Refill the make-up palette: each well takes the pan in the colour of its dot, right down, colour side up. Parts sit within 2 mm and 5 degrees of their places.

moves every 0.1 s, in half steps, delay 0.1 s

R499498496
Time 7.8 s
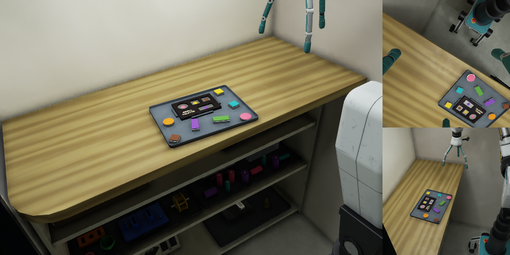C538 R565584454500600500414500450175t500404700i583548700m417548700e652505436

B500501504
B500505515
B499510529
B498516544
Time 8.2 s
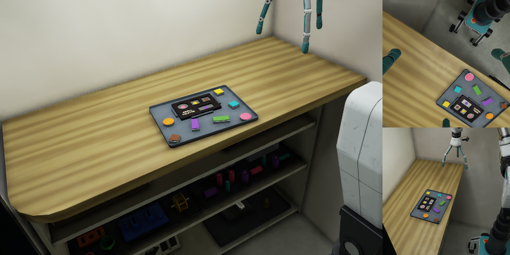C538 R560584452500600500416499446175t500404700i583548700m417548700e646505437

B498520556
B498523565
B498525572
B497526575
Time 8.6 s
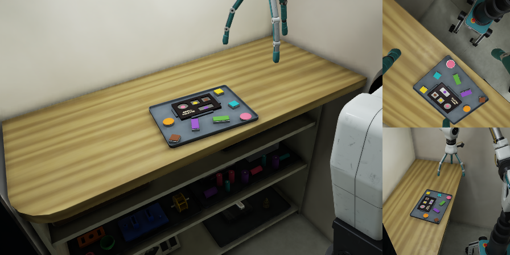C538 R532584440500600500427500432175t500404700i583548700m417548700e620504441

B497525575
B497524572
B498522566
B498519556
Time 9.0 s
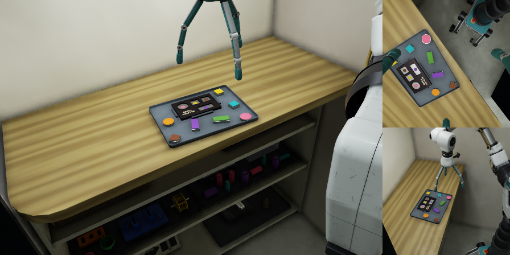C538 R505584420500600500443500418175t500404700i583548700m417548700e592505441

B498515544
B499510530
B500505515
hold
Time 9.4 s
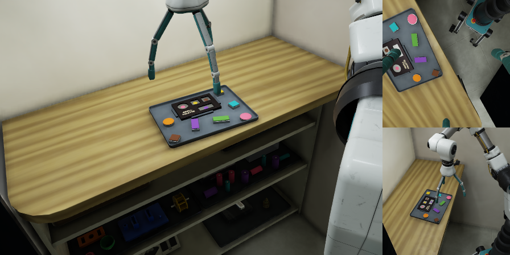C538 R495584409500600500451500413175t500404700i583548700m417548700e580505439

hold
hold
hold
hold
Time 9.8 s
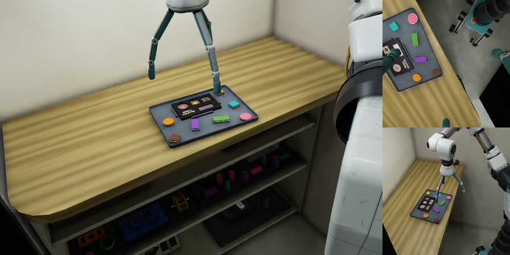C538 R495584411500600500451500413175t500404700i583548700m417548700e580505439

hold
hold
hold
hold
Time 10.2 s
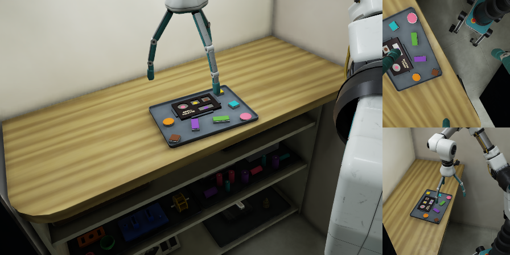C538 R495584410500600500451500413175t500404700i583548700m417548700e579505438

R503500500500496500500t500501500i499500500m501500500
R504502504501492501500t500507500i494497500m506497500e503520521
R508506515503486500500t500512500i490494500m510494500e505534536
R510510526504478502500t500511500i490494500m510494500e509540540
R512516537504468502500t500511500i491494500m509494500e518542540
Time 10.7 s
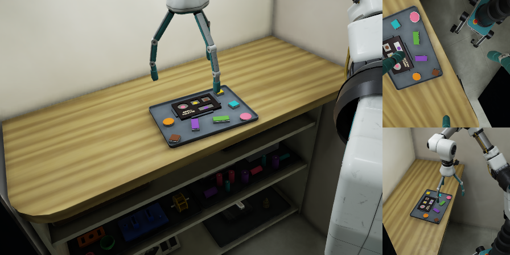C538 R496585412500600501457501410156t500416700i573542700m427542700e580508442

R516520547506458503500t500511500i491494500m509494500
R520526558507448502500t500511500i491495500m509495500
R524530568510440502500t500511500i490495500m510495500
R525534575511434501500t500511500i490495500m510495500
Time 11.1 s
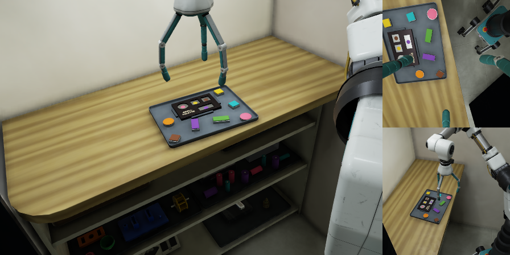C538 R498589422498600504483503402128t500430700i561535700m439535700e584515448

R525536578513430499500t500511500i490495500m510495500
R526536576513426499500t500511500i490494500m510494500
R525536575514426498500t500511500i490494500m510494500
R524536573514426498500t500511500i490494500m510494500
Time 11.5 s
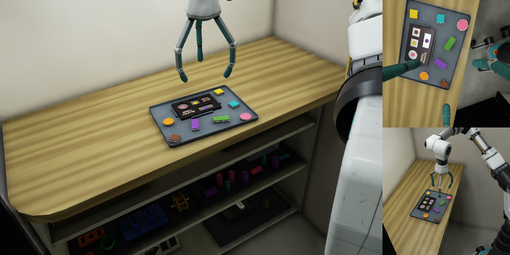C538 R502595435495600509523509403098t500445700i548528700m452528700e591523454

R522538572516426496500t500512500i490494500m510494500
R522538569516426496500t500512500i490494500m510494500
R521538567517426495500t500512500i490494500m510494500
R521536565517424495500t500512500i490494500m510494500
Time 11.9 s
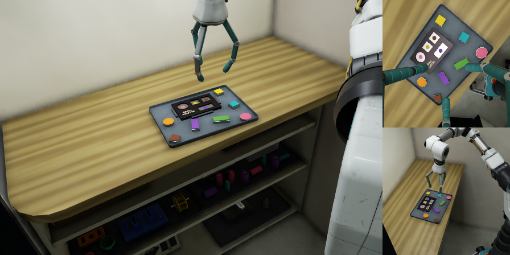C538 R506602448492599514561516422068t500461700i535521700m465521700e598532458

R520536563517424492500t500512500i489494500m511494500
R518536562519424491500t500506500i489494500m511494500e536560519
R517538560519426491500t500506500i495497500m505497500
R516538556520426490500t500502499i499499499m501499499
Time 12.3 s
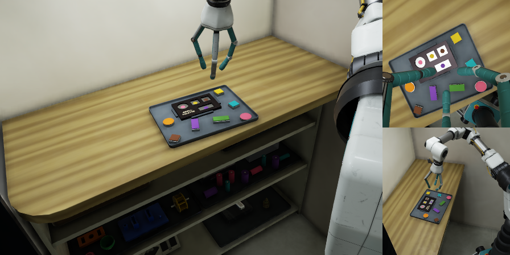C538 R508608459489597520588518456041t500472700i523514700m477514700e603540461

R514538554519426488500t500510498i490494497m509494497
R513538550520426487500t500501500i498499500m502499500
R512538549520426487500t500506499i492495498m508495498
R512538546522426485500t500497501i504502501m497502501
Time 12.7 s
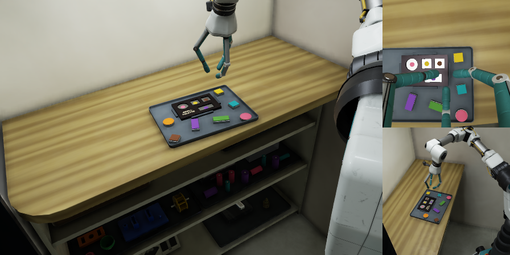C538 R510614467487596524599515492031t500477699i519511699m481511699e607546462

R512538543522426483500i503502501m497502501
R509538540522426483500t500496501
R507540537524426481500e524552505
R506540533524428481500e525548504
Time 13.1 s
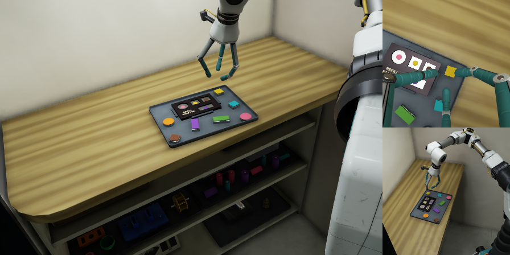C538 R512621476484594530592503540036t500475700i521512699m479512699e612553463

R504540529522432483500
R505538523522438483500
R502534517521446484500
R501530510516454485500
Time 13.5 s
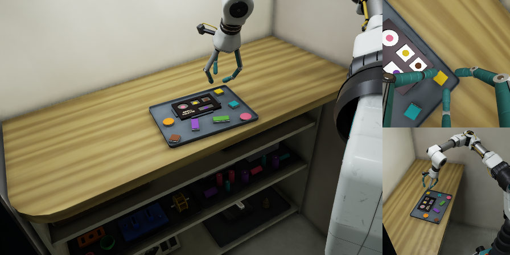C538 R512628481481592535571488569036t500475700i521512699m479512699e614558463

R500524506512464489500
R500518503509474492500
R501512501506484495500
R501506499
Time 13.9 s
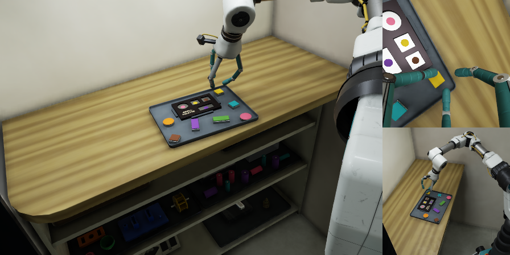C538 R512632483480591537558480579036t500475700i521512699m479512699e615560463

R500502497501496499500
hold
hold
hold
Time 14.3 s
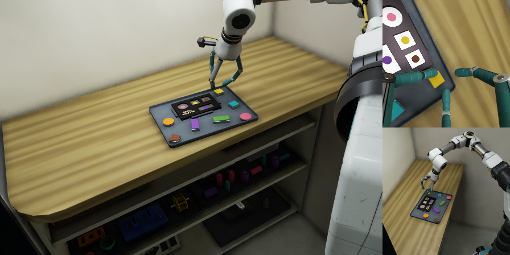C538 R512633483480591537555479581036t500475700i521512699m479512699e615560463

hold
hold
R499496496
R500494494
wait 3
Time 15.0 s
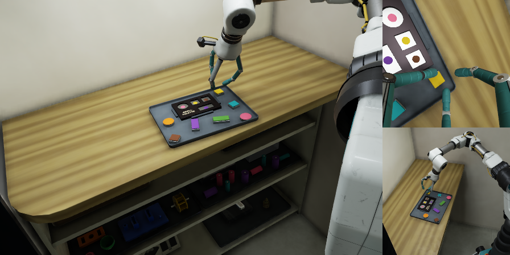C538 R512632483480591537555479581036t500475700i521512699m479512699e615560463

R500500497
R502506496
R502512496
R502516496
R500520497
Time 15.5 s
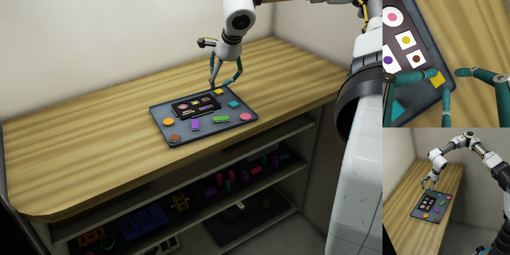C538 R512634482480591537556479580036t500475700i521512699m479512699e615560463

R500522497
R502520496
R502516496500502500500
hold
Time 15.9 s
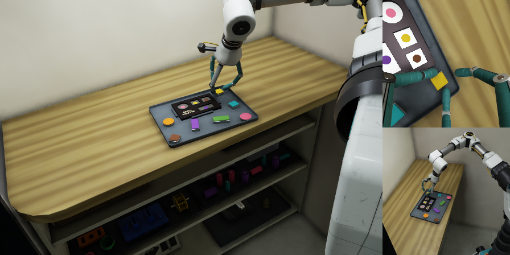C538 R512637482480591537555479581036t500475700i521512699m479512699e614561463

hold
hold
Rt500503500i498499500m502499500
Rt500505500i496497500m504498500
Rt500505500
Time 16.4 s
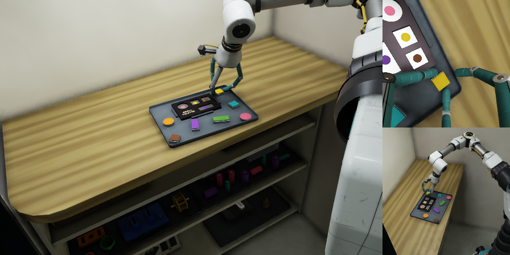C538 R512638482480591537556479580034t500477700i520512699m480512699e614560463

Rt500501500i496498500m500499500
Ri496498500m499499500
Rt500504499i497499499m504497499
Ri498499499
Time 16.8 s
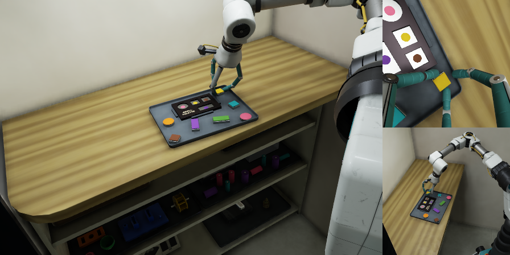C538 R512638482480591537556479580028t500479700i515509699m480512700e614560463

Rm505497498
Rm504496499
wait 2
R500490497
R500480497
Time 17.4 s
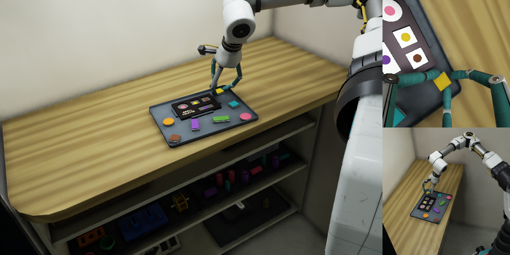C538 R512638482480591537556479580025t500480700i514508698m482512700e614560463

R496462496
R488446490503502500500
R466440472506504503500e465450500
R443444455510508505500e433424501
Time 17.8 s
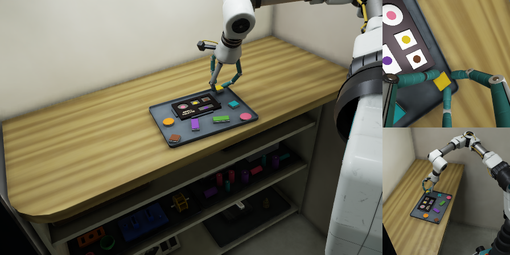C538 R511633482480590538557479580025t500480700i514508698m483512700e612556463

R422464438514510506500e402408500
R412486434514512506500e380408496
R419510438514510506500m502495499e380428493
R434524449511508506500
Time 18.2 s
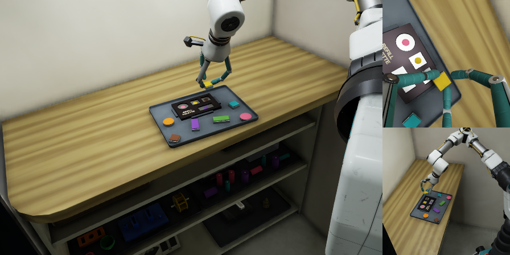C538 R499627474480587546562475574025t500480700i514508698m483512700e594540462

R459528464
R478524479
hold
R499506496
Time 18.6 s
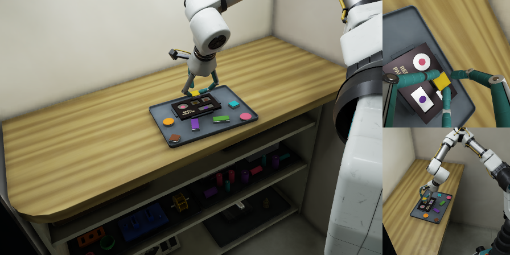C538 R492632469480585550564473572025t500480700i514508698m482511700e584537462

hold
hold
hold
R502502496
R502508496
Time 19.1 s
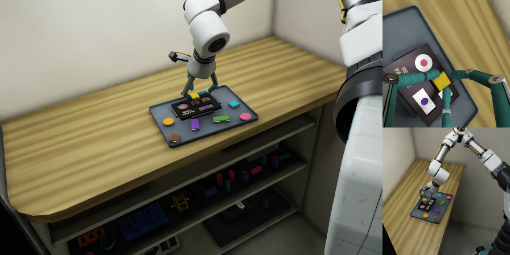C538 R492632469480585549564473572025t500480700i514508698m482511700e584537462

R503514497
R501516499
R501514499
R500510497
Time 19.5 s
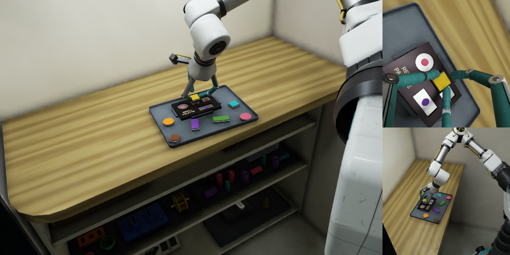C538 R492635469480585549564473572025t500480700i514508698m482511700e583538462

R500504494
hold
R503500494
R502500496
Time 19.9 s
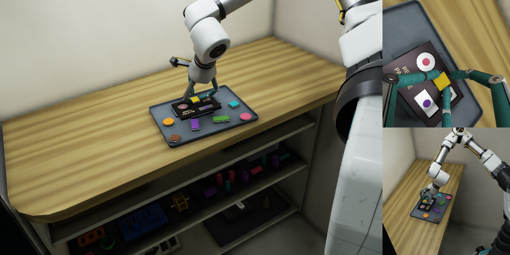C538 R492636468480585549564473572025t500480700i514508698m482511700e582538462

hold
Rm503497499
hold
hold
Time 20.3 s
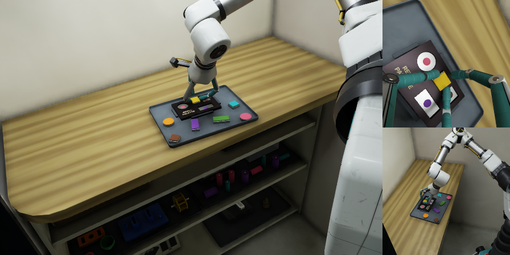C538 R492636468480585549564473572025t500480700i514508698m482512700e582538462

Rt500501500m502498499
Rt500499500m500499500
Ri501501500m499500500
Rt500498500i502501500m498501500
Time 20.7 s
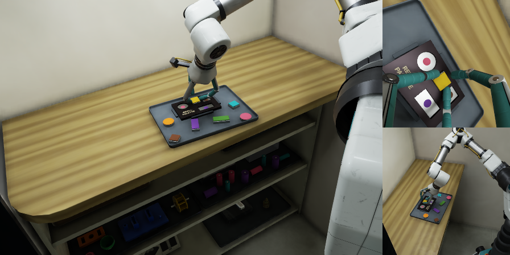C538 R492636468480585549564473572026t500479700i514508698m482512700e582538462

Rt500498500i503502500m497501500
Rt500497500i503502500m497501500
Rt500496500i503502500m498501500
Rt500496500i502501500
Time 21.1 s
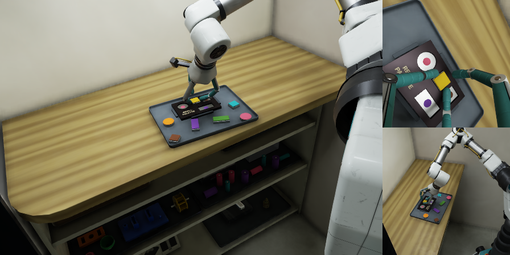C538 R492636468480585549564473572033t500476699i517510699m479513700e582538462

hold
Rt500497500
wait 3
R500490497
R503480494t500499501
R515464489i501500500
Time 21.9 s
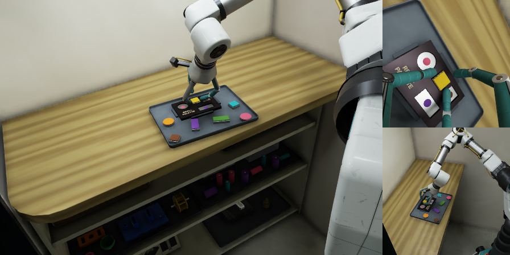C538 R492636468480585549564473572036t500473699i518511699m478514700e582538462

R531452477497502500500t500502500i502501500
R558452460496504498500i503501501m500499500e566510502
R583460446493506498500t500499500i505503501m497501500
R602476434492510497500t500497500i505503501m496501500
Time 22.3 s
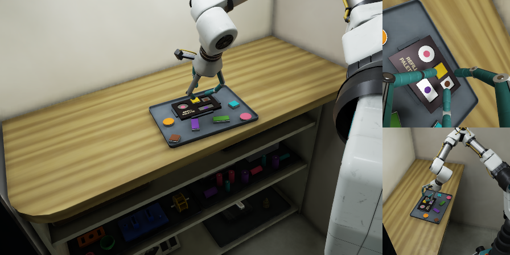C538 R500629463481586548565475571038t500474700i522512699m478513700e591538462

R611488429490510495500t500497500
R614498426489510494500
R608506428489510494500e580564505
R596514436490510495500
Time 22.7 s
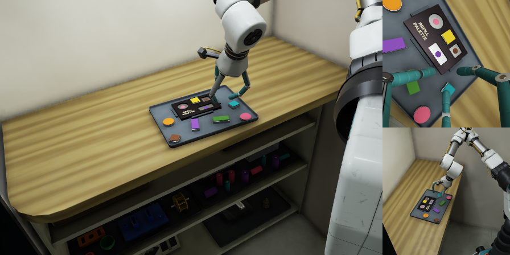C538 R516628453484588544568477569045t500471700i525514700m475514700e602542462

R579518447493508495500
R553520463494506497500
R532518476
hold
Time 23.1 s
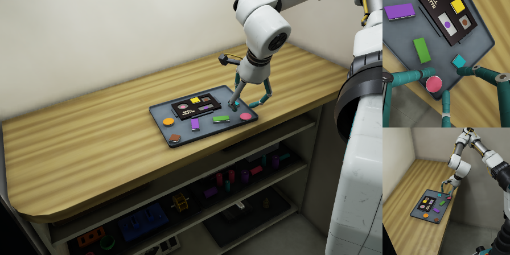C538 R529631445488590541571479567045t500471700i525514700m475514700e611551462

R507504493
hold
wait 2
R499502496
R497506494500502500500
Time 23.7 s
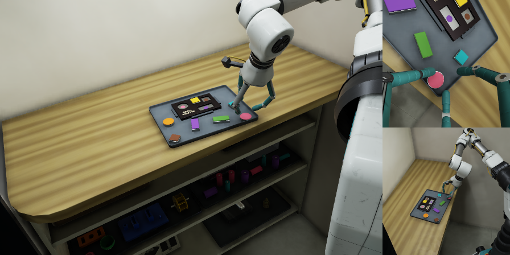C538 R530632445488591541571479567045t500471700i525514700m475514700e612552462

R497512494
R497514494
R499520496
R500522497
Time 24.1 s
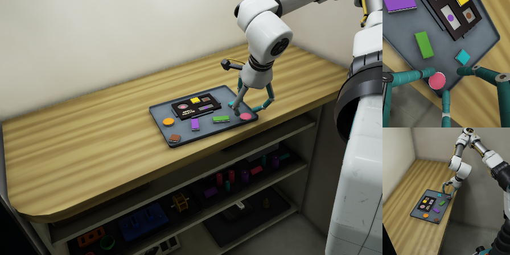C538 R530634444489591541572479567045t500471700i525514700m475514700e610551462

R500520497
R500516497
hold
hold
